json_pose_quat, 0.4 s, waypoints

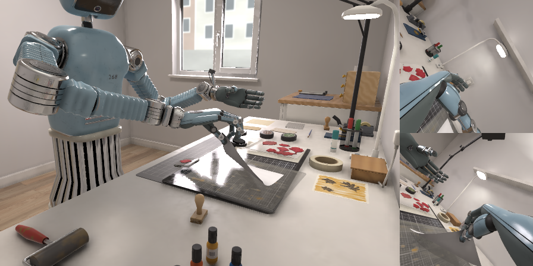R 572 74 140, 35 28 -89, 70 55 45, 8, tips 19 81 126, 24 93 123, 6 118 127, -11 118 122, -27 121 106. L 529 323 258, 42 -90 14, -90 -40 15, 108, tips 16 -23 126, 25 -155 127, 7 -155 127, -11 -156 122, -28 -156 103. Camera 898 -661 371, -48 84 -26, 87 50 2
{"right": {"position": [0.572, 0.074, 0.140], "rotation": [0.099, 0.426, 0.875, 0.208], "gripper": 0.008, "thumb": [0.019, 0.081, 0.126], "index": [0.024, 0.093, 0.123], "middle": [0.006, 0.118, 0.127], "ring": [-0.011, 0.118, 0.122], "little": [-0.027, 0.121, 0.106]}, "left": {"position": [0.529, 0.323, 0.258], "rotation": [0.452, 0.579, -0.308, 0.604], "gripper": 0.108, "thumb": [0.016, -0.023, 0.126], "index": [0.025, -0.155, 0.127], "middle": [0.007, -0.155, 0.127], "ring": [-0.011, -0.156, 0.122], "little": [-0.028, -0.156, 0.103]}}

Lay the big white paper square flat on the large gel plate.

{"right": {"position": [0.543, 0.050, 0.072], "rotation": [0.101, 0.425, 0.874, 0.212], "gripper": 0.000, "thumb": [0.020, 0.087, 0.124], "index": [0.023, 0.087, 0.121], "middle": [0.006, 0.117, 0.127]}}
